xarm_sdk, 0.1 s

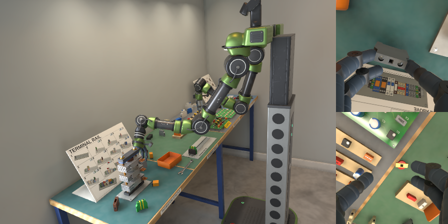R 516 -220 160, -1 0 -100, -64 77 1, 52, tips 0 -35 146, 12 34 147, -12 34 147. L 569 514 70, 0 0 -100, -17 99 0, 32, tips 0 25 145, 12 -29 147, -12 -20 145. Base. Camera -297 1515 779, 52 -80 -31, -85 -51 -10
right.set_servo_cartesian([516.0, -219.7, 159.8, 179.7, -0.2, -140.2])
right.set_gripper_position(350)
right.move_thumb(0.0, -35.1, 145.7)
right.move_index(11.5, 33.9, 146.8)
right.move_middle(-11.5, 33.9, 146.8)
left.set_servo_cartesian([568.7, 514.3, 69.6, 180.0, 0.0, -170.3])
left.set_gripper_position(215)
left.move_thumb(0.0, 24.8, 145.4)
left.move_index(11.5, -28.8, 147.0)
left.move_middle(-11.5, -19.6, 145.2)
base.move(0.0, 0.0, 0.0)

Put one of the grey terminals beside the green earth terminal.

right.set_servo_cartesian([515.9, -219.8, 159.7, 179.7, -0.1, -140.2])
right.set_gripper_position(351)
right.move_thumb(0.0, -35.4, 145.7)
right.move_index(11.5, 34.1, 147.2)
right.move_middle(-11.5, 34.1, 147.2)
left.set_servo_cartesian([570.6, 508.1, 83.4, 180.0, 0.0, -171.8])
left.set_gripper_position(125)
left.move_thumb(0.0, 22.3, 144.3)
left.move_index(11.5, -21.2, 145.0)
left.move_middle(-11.5, -22.5, 145.8)
base.move(-0.2, 0.0, 0.0)
